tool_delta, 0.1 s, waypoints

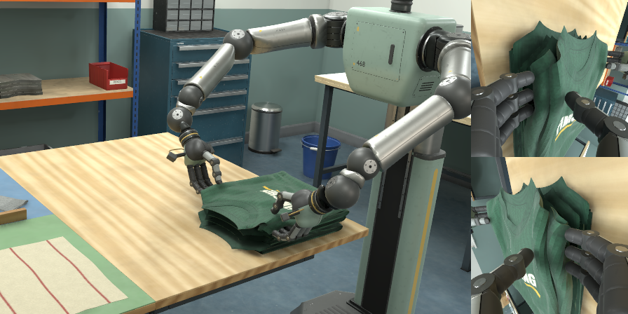R -14 644 1656, 49 62 -61, -39 78 48, 37, tips 0 -29 145, 23 27 146, 0 26 146, -23 27 146. L 162 642 1433, -50 62 61, -39 -79 48, 37, tips 0 28 145, 23 -27 146, 0 -27 146, -23 -27 146. Base. Camera 733, 2 32 95, 100 -8 0

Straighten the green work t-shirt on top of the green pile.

R500499502500500500501t500500500i500500500m500500500r500500500 L500502502500500500501t500501500i500499500m500500500r500499500 B500500500
